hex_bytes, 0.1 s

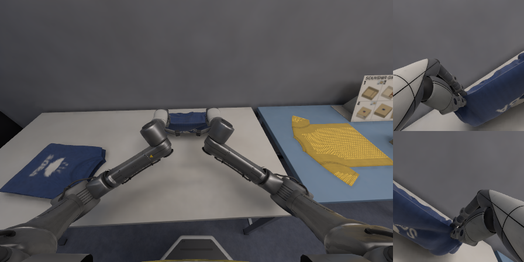R 66 500 550, -4 88 48, -5 -48 88, 0, tips 17 41 135, 26 55 136, 6 59 136, -11 52 132. L -158 500 541, -3 88 48, 6 48 -87, 0, tips 17 -43 134, 26 -58 136, 8 -59 136, -12 -52 132. Base. Head 0 46. Camera 646, 0 72 69, 100 0 0

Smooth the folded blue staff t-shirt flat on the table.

7FE74F83383B7FB7FDFFF8008008008008008008008008008008008007FB8AE82D7C67FF803FFF800800800800800800800800800800800800800800800800800
